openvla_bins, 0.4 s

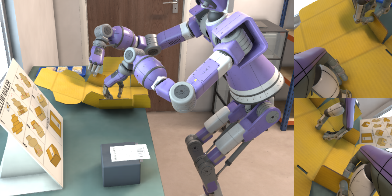R -254 -103 1573, -34 86 38, 7 42 -90, 0, tips 17 38 106, 19 52 108, 7 45 63, -10 43 56. L -145 -11 1488, 6 81 59, 99 -14 9, 19, tips 15 -29 125, 21 -64 125, 4 -62 124, -12 -64 121. Base. Camera 1480, 2 -90 -44

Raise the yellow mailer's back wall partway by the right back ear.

165 132 132 128 127 127 0 128 128 128 128 128 128 128 128 128 128 128 128 128 128 128 128 128 128 83 128 128 128 128 128 128 128 128 128 128 128 128 128 128 128
